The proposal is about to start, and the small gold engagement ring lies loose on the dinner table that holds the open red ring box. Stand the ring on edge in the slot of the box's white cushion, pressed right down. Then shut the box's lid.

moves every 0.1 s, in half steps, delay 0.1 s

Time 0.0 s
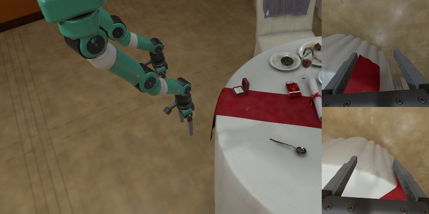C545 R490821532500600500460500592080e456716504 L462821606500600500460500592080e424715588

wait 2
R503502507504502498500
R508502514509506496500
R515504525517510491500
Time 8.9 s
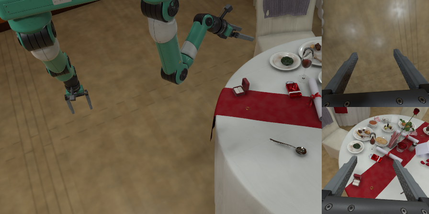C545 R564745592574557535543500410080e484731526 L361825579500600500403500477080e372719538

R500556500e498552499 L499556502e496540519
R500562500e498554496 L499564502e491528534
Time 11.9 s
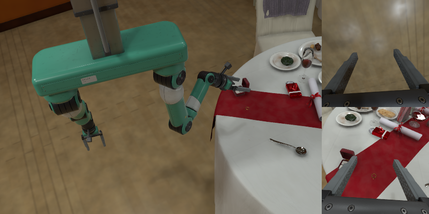C545 R564820592574557535543500410080e484805526 L361899579500600501403500477080e371789543

R500560500e500556500 L500560500e501558498
R500558500e500556500 L500558500e501558498
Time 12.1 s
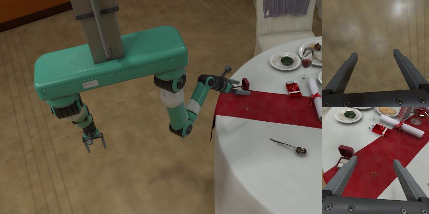C545 R564825592574557535543500410080e484810526 L361904579500600501403500477080e371794543

R500556500e500556500 L500558500e501558498
R500552500e502556501 L499554502e503566488
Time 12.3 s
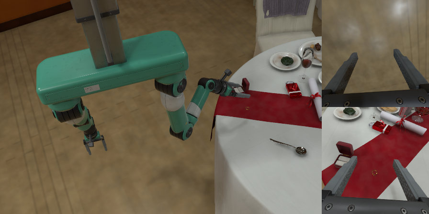C545 R564830592574557535543500410080e484815526 L361909579500600501403500477080e371799543

R500546500e502554504 L499548502e509582466
R500538500e502546504 L499538502e510574464
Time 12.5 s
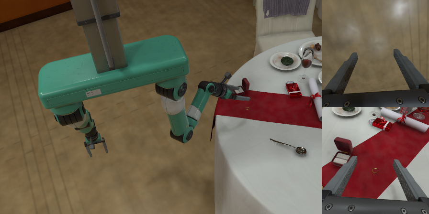C545 R564834592574557535543500410080e484820526 L361914579500600500403500477080e371804543

R500530500e501536503 L501530498e507554476
R500520500e500522500 L501522498e501528494
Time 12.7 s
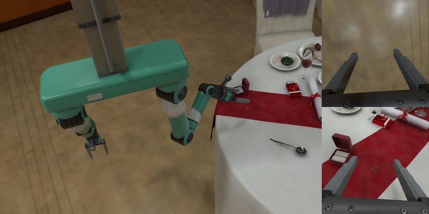C545 R564838592574557535543500410080e484824526 L361918579500600500403500477080e372812539

R499514502e500512500 L500514500e500512500
hold
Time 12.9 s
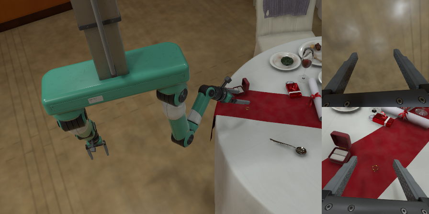C545 R564840592574557535543500410080e484827526 L361920579500600500403500477080e372815538

hold
hold
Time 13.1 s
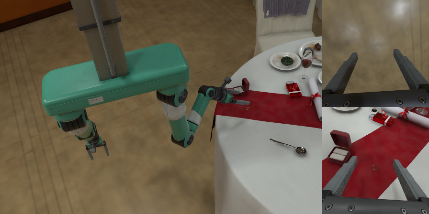C545 R564841592574557535543500410080e484827526 L361921579500600500403500477080e372815538

R504522500500502500460
R512542500500504500460
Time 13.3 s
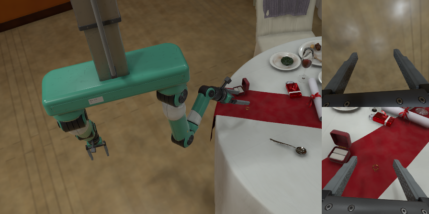C545 R564841592574557535542500409078e484827526 L361921579500600500403500477080e372815538

R518566501500506500460
R520574502500506500467
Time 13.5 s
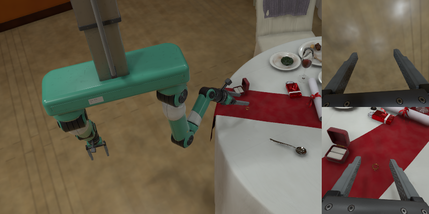C545 R565845592575557534541500409056e484827526 L361921579500600500403500477080e372815538

R518570501500506500500
R513556501
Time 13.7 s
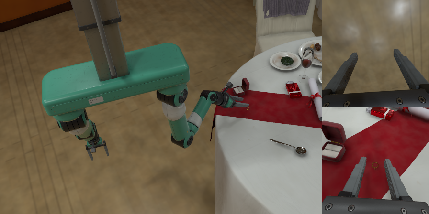C545 R567851593575557532540500408040e484827526 L361921579500600500403500477080e372815538

R509532501
hold
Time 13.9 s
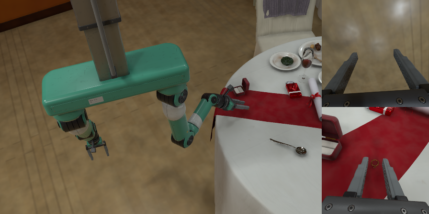C545 R568856593576557531538500408031e484827526 L361921579500600500403500477080e372815538

hold
hold
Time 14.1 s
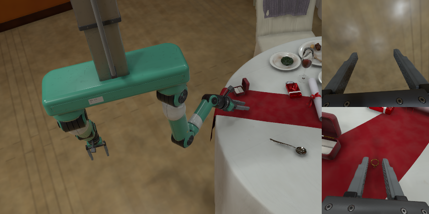C545 R568857593576557531538500408031e484827526 L361921579500600500403500477080e372815538

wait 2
R498508499500502500496
R498514499
R498518499
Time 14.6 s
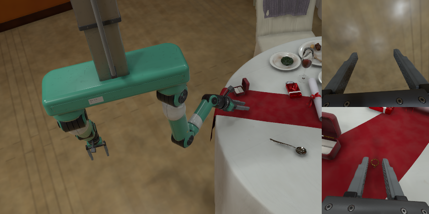C545 R568858593576557531538500407027e484827526 L361921579500600500403500477080e372815538

R498516499500500500496
R500512500
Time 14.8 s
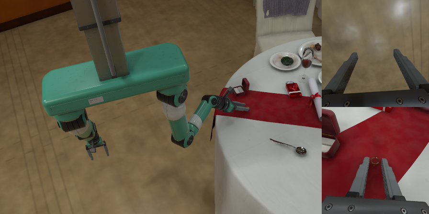C545 R568859593576557531538500407023e484827526 L361921579500600500403500477080e372815538

R500510500500500500496
hold
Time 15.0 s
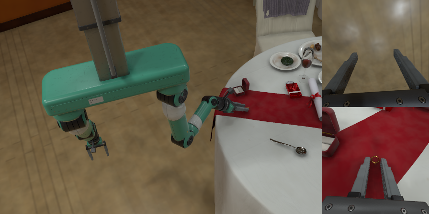C545 R568860593576557531538500407019e484827526 L361921579500600500403500477080e372815538

hold
hold
